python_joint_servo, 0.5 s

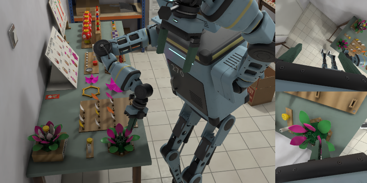R joints 98 23 -114 125 -137 80 18, 367 -66 82, 39 2 -92, -92 -9 -39, 5. L joints -6 147 60 62 127 -112 25, 445 318 687, 21 0 -98, 0 -100 0, 110. Torso joints 471. Base. Camera 898 867 1084, -42 -69 -59, -85 52 0
right.servo_j([1.702, 0.397, -1.994, 2.176, -2.399, 1.395, 0.311])
right.gripper.move(0.005)
left.servo_j([-0.113, 2.564, 1.039, 1.086, 2.223, -1.963, 0.429])
left.gripper.move(0.110)
torso.move(0.471)
base.move(0.000, 0.000, 0.000)

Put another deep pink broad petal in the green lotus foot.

right.servo_j([1.689, 0.395, -2.001, 2.163, -2.414, 1.387, 0.310])
right.gripper.move(0.022)
